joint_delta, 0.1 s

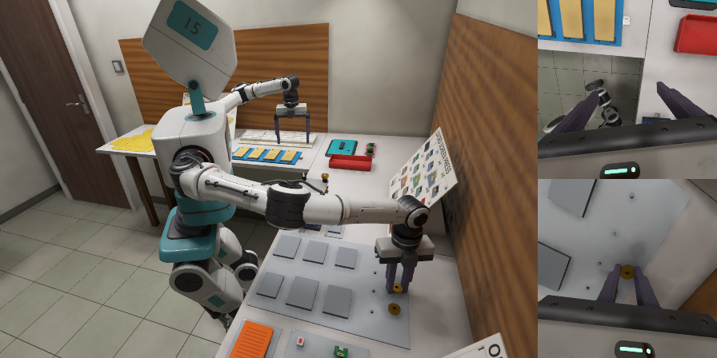R joints 96 45 -117 59 -74 73 -74, 567 -419 822, 0 0 -100, 100 -9 0, 29. L joints 94 65 -78 111 97 -103 -55, 411 309 980, 0 0 -100, 97 -22 0, 122. Torso joints 326. Base. Camera 226 -939 1516, 4 86 -50, 99 -10 -9

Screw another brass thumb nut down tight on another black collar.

R533513505538492527490487 B500500500
